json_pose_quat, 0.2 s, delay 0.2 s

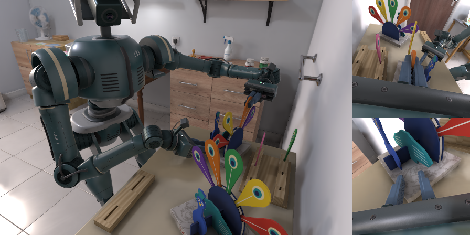R 417 119 34, 39 83 -40, 90 -43 0, 28. L 488 267 184, 8 -96 -26, -100 -8 0, 3. Base. Camera 797 -423 506, -61 63 -47, 71 70 1
{"right": {"position": [0.417, 0.119, 0.034], "rotation": [0.294, -0.706, -0.448, -0.463], "gripper": 0.028}, "left": {"position": [0.488, 0.267, 0.184], "rotation": [0.414, 0.582, -0.538, 0.448], "gripper": 0.003}, "base": [0.000, 0.000, 0.000]}

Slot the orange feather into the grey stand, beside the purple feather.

{"right": {"position": [0.418, 0.118, 0.026], "rotation": [0.290, -0.713, -0.451, -0.452]}, "left": {"position": [0.489, 0.267, 0.183], "rotation": [0.414, 0.582, -0.538, 0.447], "gripper": 0.016}}
